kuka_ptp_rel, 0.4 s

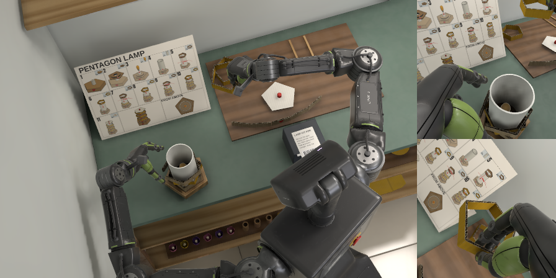R joints 91 56 -81 111 58 -76 58, 541 -240 236, 9 -2 -100, 99 -4 9, 0, tips 15 37 124, 24 52 125, 6 53 125, -10 43 56, -22 42 51. L joints 77 45 -65 82 109 -70 8, 523 132 223, -39 -41 -82, -79 60 7, 96, tips 15 12 123, 24 -104 125, 6 -106 125, -10 -40 66, -22 -39 60. Torso joints 389. Base. Camera -182 429 1740, 38 -27 -88, -71 -70 -9

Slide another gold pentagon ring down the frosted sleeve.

R: PTP_REL {A1 4.17, A2 -10.18, A3 -0.17, A4 3.20, A5 2.80, A6 -3.69, A7 3.85}
R: GRIP(0.0)
L: PTP_REL {A1 -2.27, A2 -0.62, A3 -0.81, A4 -1.84, A5 0.63, A6 6.64, A7 6.53}
SET_torso({t1 -6.2})
